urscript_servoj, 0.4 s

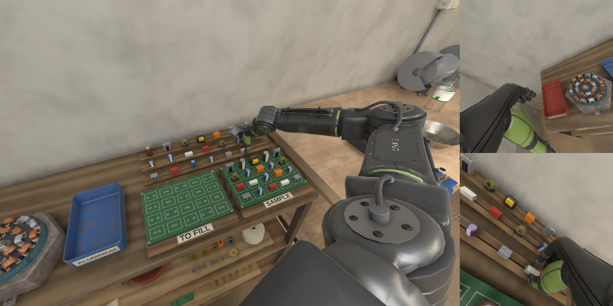R joints 64 79 -83 93 56 -43 48, 492 -495 15, 0 -1 -100, 95 -30 0, 2, tips 15 33 125, 16 58 126, 6 43 75, -10 40 66, -22 39 60. L joints -10 118 26 105 104 -62 29, 461 370 330, 0 0 -100, -100 0 0, 96, tips 15 12 123, 21 -106 124, 4 -106 125, -13 -107 122, -28 -104 102. Torso joints 439. Base. Head -42 43. Camera 84 -55 551, 54 -48 -69, -66 -75 0
servoj([1.1234, 1.3815, -1.4501, 1.6248, 0.9729, -0.7521, 0.8336]) # right
rq_move(248) # right
set_thumb([0.015, 0.033, 0.125]) # right
set_index([0.016, 0.058, 0.126]) # right
set_middle([0.006, 0.043, 0.075]) # right
set_ring([-0.010, 0.040, 0.066]) # right
set_little([-0.022, 0.039, 0.060]) # right
servoj([-0.1801, 2.0594, 0.4594, 1.8299, 1.8073, -1.0907, 0.5032]) # left
rq_move(0) # left
set_thumb([0.015, 0.012, 0.123]) # left
set_index([0.021, -0.106, 0.124]) # left
set_middle([0.004, -0.106, 0.125]) # left
set_ring([-0.013, -0.107, 0.122]) # left
set_little([-0.028, -0.104, 0.102]) # left
set_torso([0.439])
set_base([0.000, 0.000, 0.0000])
set_head([-0.7248, 0.7556])

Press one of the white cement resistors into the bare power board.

servoj([1.1475, 1.4011, -1.4295, 1.6614, 0.9927, -0.7997, 0.8201]) # right
rq_move(255) # right
set_thumb([0.016, 0.046, 0.120]) # right
set_index([0.018, 0.044, 0.121]) # right
set_middle([0.006, 0.043, 0.072]) # right
set_ring([-0.010, 0.040, 0.063]) # right
set_little([-0.021, 0.039, 0.057]) # right
servoj([-0.1792, 2.0586, 0.4591, 1.8304, 1.8069, -1.0912, 0.5031]) # left
